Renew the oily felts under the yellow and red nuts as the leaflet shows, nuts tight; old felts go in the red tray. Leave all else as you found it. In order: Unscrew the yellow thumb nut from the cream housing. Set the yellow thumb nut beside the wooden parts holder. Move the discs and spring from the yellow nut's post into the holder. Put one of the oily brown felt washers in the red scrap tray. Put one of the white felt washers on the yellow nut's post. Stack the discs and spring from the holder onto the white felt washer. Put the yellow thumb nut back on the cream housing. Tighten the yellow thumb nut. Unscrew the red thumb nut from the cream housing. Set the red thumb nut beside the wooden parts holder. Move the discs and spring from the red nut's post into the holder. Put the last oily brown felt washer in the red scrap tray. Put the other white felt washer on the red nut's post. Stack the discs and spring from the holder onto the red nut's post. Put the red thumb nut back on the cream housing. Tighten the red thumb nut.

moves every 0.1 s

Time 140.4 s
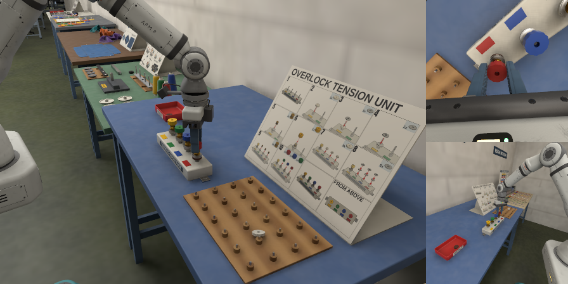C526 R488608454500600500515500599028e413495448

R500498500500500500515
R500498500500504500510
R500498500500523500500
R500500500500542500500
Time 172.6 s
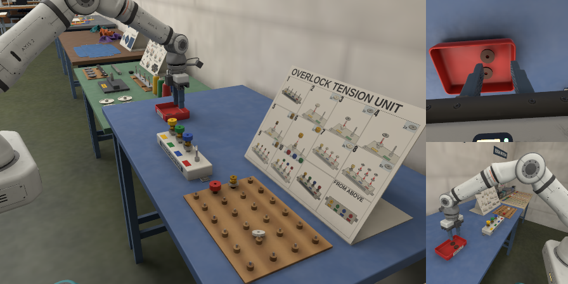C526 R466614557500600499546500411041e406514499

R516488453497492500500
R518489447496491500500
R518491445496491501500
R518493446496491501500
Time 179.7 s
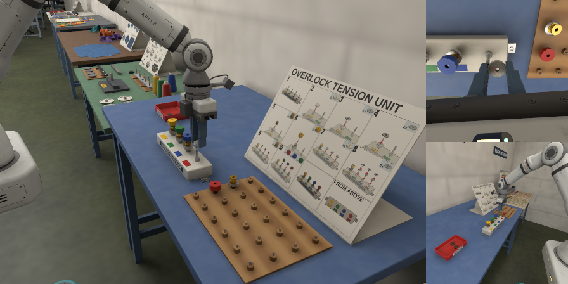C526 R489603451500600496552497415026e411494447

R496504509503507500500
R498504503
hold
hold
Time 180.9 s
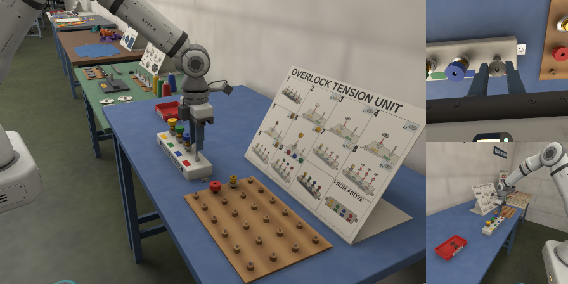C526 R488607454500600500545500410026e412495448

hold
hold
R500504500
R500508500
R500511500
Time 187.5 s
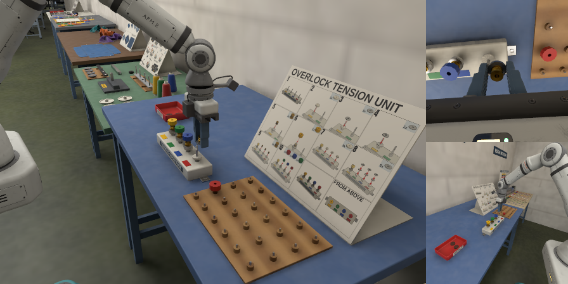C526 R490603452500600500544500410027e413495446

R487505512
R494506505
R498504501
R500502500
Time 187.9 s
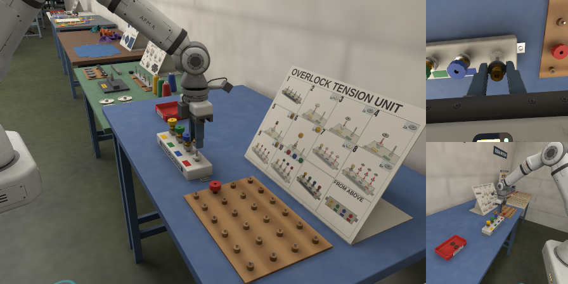C526 R488605454500600500544500410027e411494448

hold
hold
hold
R500502499
R500504500
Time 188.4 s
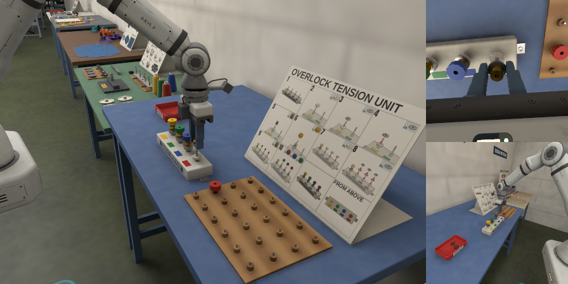C526 R488606454500600500544500410027e412494448

R499505500
R499504500
hold
hold
hold
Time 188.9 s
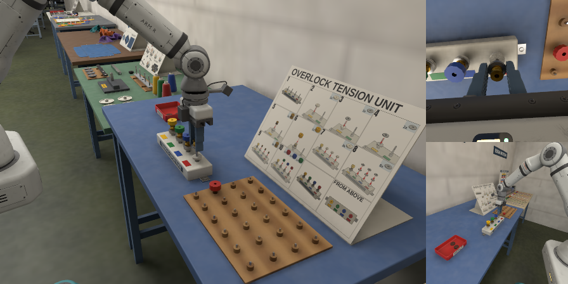C526 R488608454499600500544500410027e412495448

R500505500
R500510500
R500514500
R500514500
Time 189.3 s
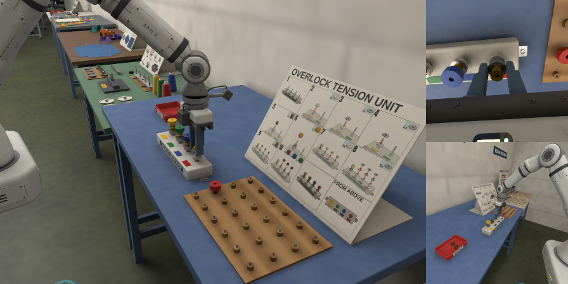C526 R488611454499600500544500410027e414497448

R500511500
R500506500
hold
hold
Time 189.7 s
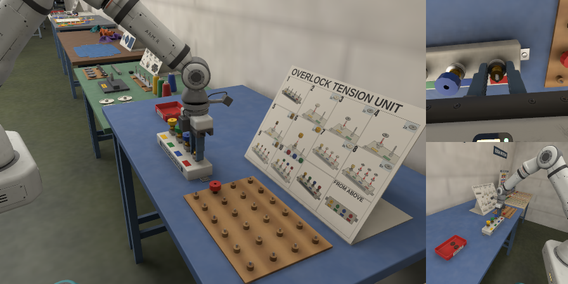C526 R488615455500600500544500410027e416498448

hold
R500500499500500500515
R500500499500500500511
R499500500
hold
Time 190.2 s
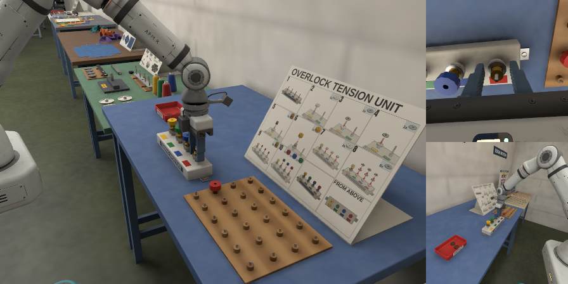C526 R488615454499600500544500410038e416498448

R500496500
R500489500
R500481500
R500474500
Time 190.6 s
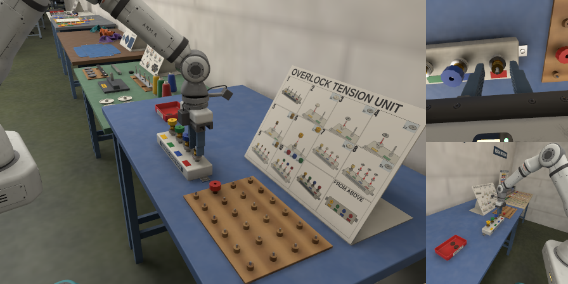C526 R488609454500600500544500410038e414496448

R503475494
R507484484
R511495473
R515504466
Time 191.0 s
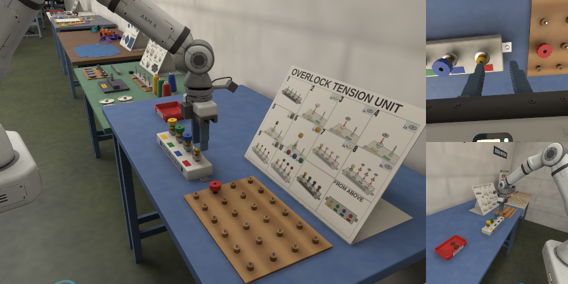C526 R491603446500600500544500410038e412495445

R517510462
R517515462
R515517465
R512518471
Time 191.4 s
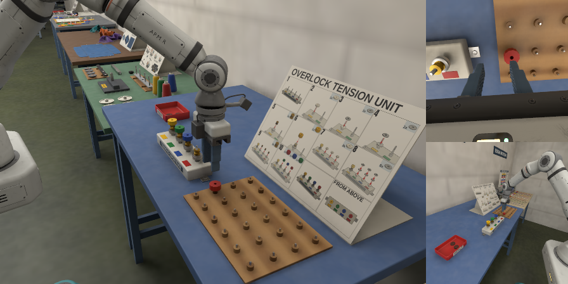C526 R498610430499600500544501410038e419501437

R508518480
R505516489
R502512495
R500507498
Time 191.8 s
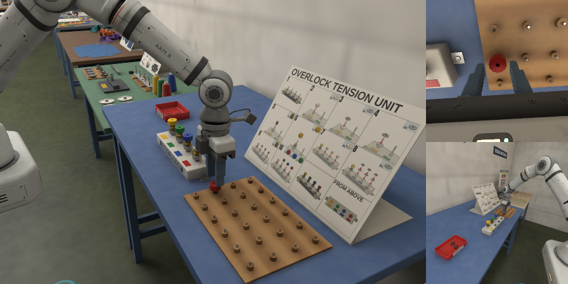C526 R500616426499600500544500410038e423506434

R500504500
hold
R500500500
hold
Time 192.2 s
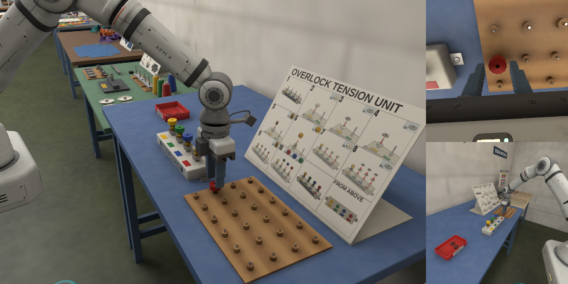C526 R500617426499600500544500410038e424506434

hold
R500505500
R500510500
R500513500
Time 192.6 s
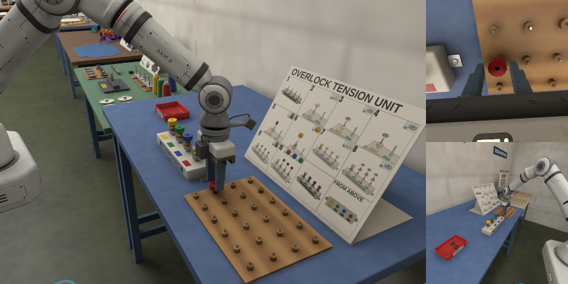C526 R500620426499600500544500410038e424507434

R500511499
R500506499
R500503500
hold
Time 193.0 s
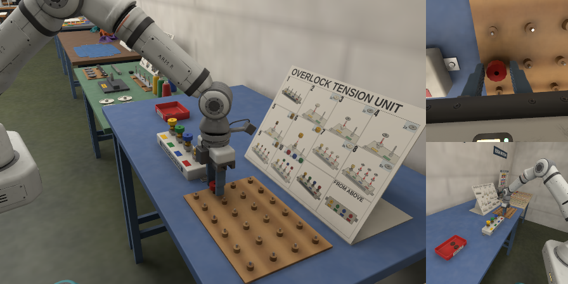C526 R500622426500600500544500410038e426509434

R500500500500500500462
hold
hold
hold
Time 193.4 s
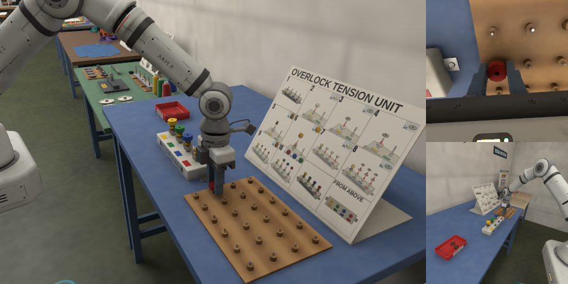C526 R500622426500600500544500410028e426509434

hold
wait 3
R499497500
R499492500
R500486500
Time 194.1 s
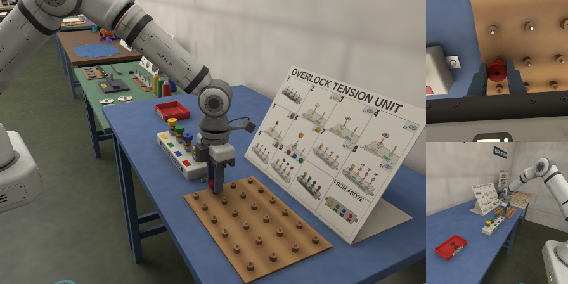C526 R500620426499600500544500410027e425508434

R500482501500497500500
R498480505500486500500
R496479510500473500500
R494481514500460500500
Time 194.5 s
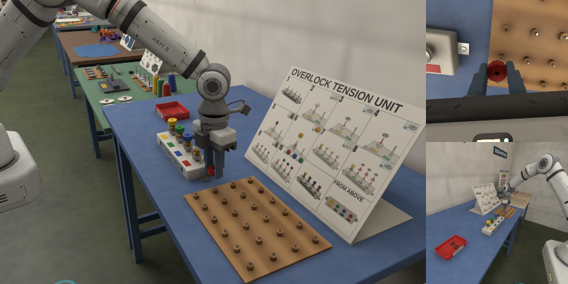C526 R499611429500600500568500426027e421504435

R492485517501451500500
R491487520501447500500
R491489521500446500500
R491490521500446500500
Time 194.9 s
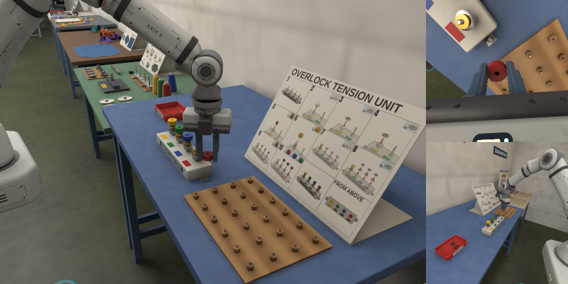C526 R495606437500600500600500497027e417499439

R491491521501446500500
R490492521501446500500
R490493522501446500500
R490495523501446500500
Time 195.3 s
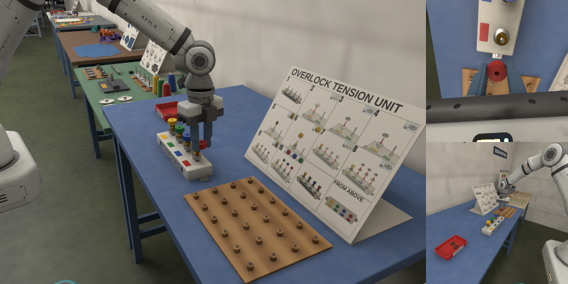C526 R491603447500600500571500571027e413495444

R490497522500447500500
R492501519500455500500
R494504514501466500500
R496506508501481500500
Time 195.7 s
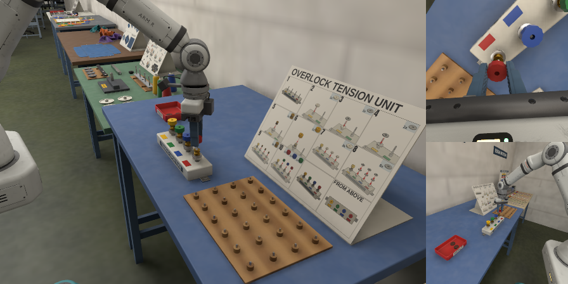C526 R488604454500600500518500598027e411493447

R499505502
R500502500500499500500
hold
hold
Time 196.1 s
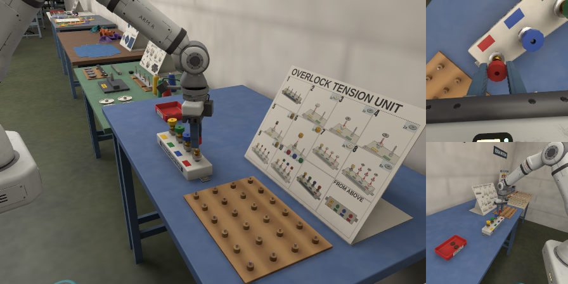C526 R488605454500600500515500599027e411494448

R500502500
R500504500
R500505500
R500504500
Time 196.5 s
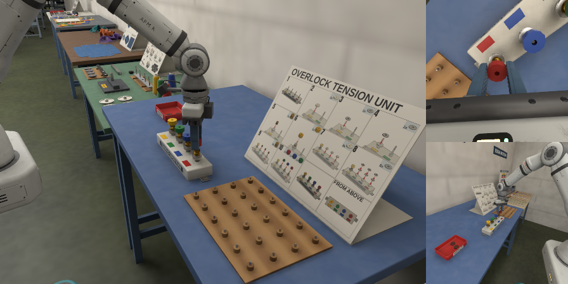C526 R488607454500600500516500599027e412494448

R500503500
hold
hold
hold
R500502500
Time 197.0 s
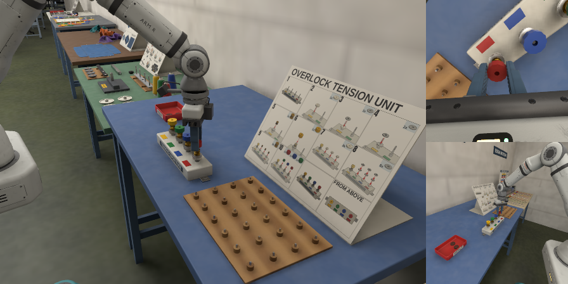C526 R488607454500600500516500599027e412495448

R500505500500504500500
R500504500499523500500
R499502500499543500500
R499502500500553500500
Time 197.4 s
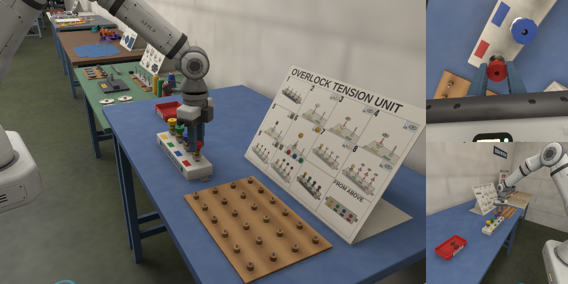C526 R488608454500600500547500588027e412495448

R499502500500555501500
R500502500499555501500
R500502500499555501500
R500502500499556501500
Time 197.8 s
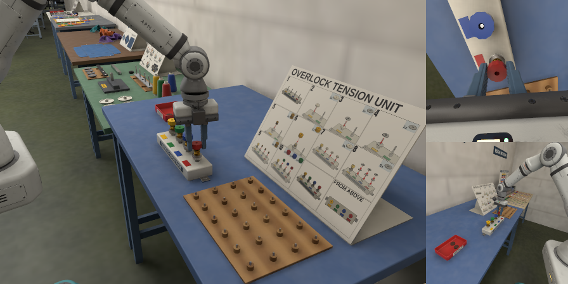C526 R488608454500600500599500516027e412495448

R500502500499556501500
R500502500499555501500
R500502500499555501500
R500502500500556500500
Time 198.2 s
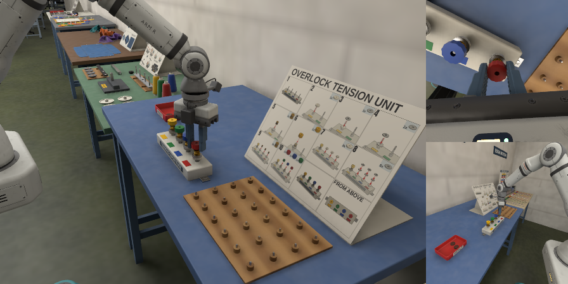C526 R488608454500600500578500438027e413495448

R500502500500556500500
R500502500500555501500
R500502500500555501500
R500502500499555500500
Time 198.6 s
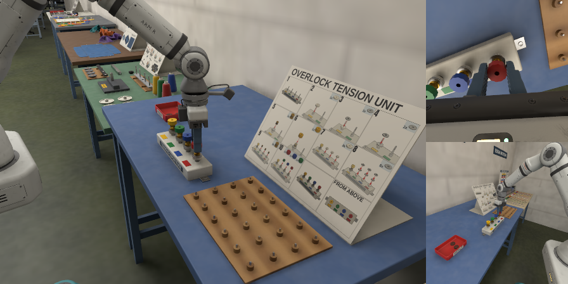C526 R488608454500600500507500400027e413495448

R500502500499556501500
R500502500499556501500
R500502500499555500500
R500502500499555500500
